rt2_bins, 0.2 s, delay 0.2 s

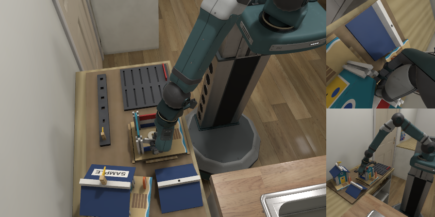R 336 -491 969, -43 -30 -85, 90 -16 -40, 5, tips 15 35 124, 21 55 126, 4 55 126. Base. Camera 716 -543 1741, -54 11 -83, 19 98 1

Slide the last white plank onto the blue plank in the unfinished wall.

0 128 128 131 124 125 128 255 128 128 128 128 128 128 128 128 128 128 128 128
